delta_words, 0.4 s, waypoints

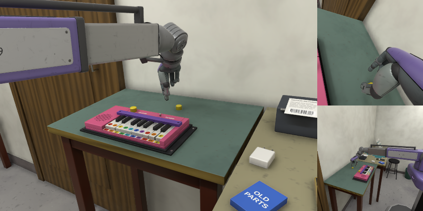R 2 288 825, -1 100 -1, -12 0 99, 15, tips 15 24 122, 15 71 123, 6 36 87, -9 31 79, -18 32 70. Base. Camera 1214, -3 37 93, 100 7 0

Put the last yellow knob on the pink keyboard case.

R right 46 down 24 away 14 cw 8 tipright 1 open 1t501500500i500500500m500500499r500500499l500500501 B499500500
